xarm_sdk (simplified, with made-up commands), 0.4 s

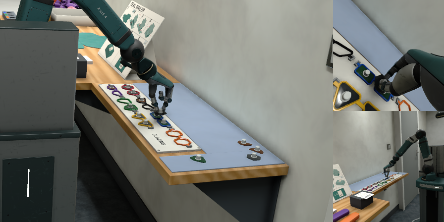R 116 -467 53, 1 -6 -100, 9 -99 6, 1, tips 15 36 124, 16 59 125, 6 44 64. Base. Camera -1498 206 653, 87 -37 -33, -36 -93 11
arm.set_servo_cartesian([116.4, -466.5, 53.2, 176.4, 0.0, 4.9])
arm.set_gripper_position(9)
arm.move_thumb(15.4, 35.7, 124.4)
arm.move_index(15.6, 59.4, 125.3)
arm.move_middle(6.4, 44.0, 64.3)
base.move(0.0, 0.0, 0.0)

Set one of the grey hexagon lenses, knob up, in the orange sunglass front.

arm.set_servo_cartesian([115.8, -466.7, 53.4, 176.4, 0.0, 4.9])
arm.set_gripper_position(0)
arm.move_thumb(16.3, 43.2, 122.4)
arm.move_index(16.9, 53.0, 123.0)
arm.move_middle(6.3, 44.0, 64.1)
base.move(-66.1, 0.0, 0.0)
